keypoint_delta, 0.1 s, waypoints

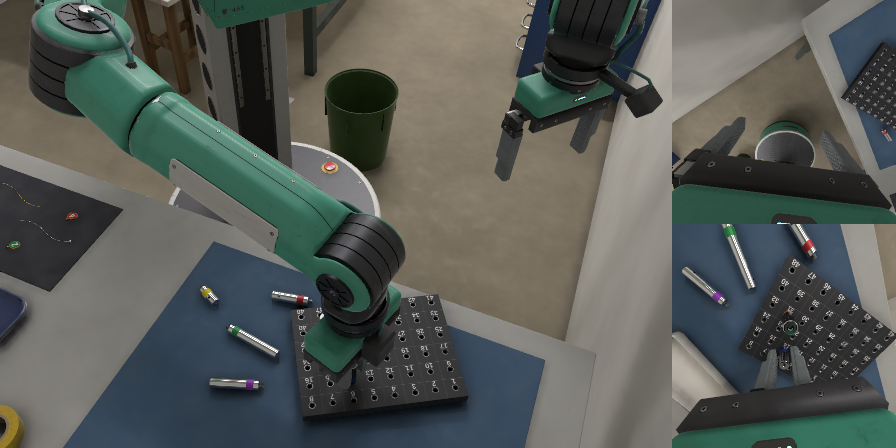R 27 684 375, 0 100 1, 64 -1 77, 20. L 270 550 605, 0 100 0, -90 0 -44, 110. Camera 729, 1 75 66, 100 -1 0

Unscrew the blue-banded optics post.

R499500499488501524516501474 L499500500501500500501500500
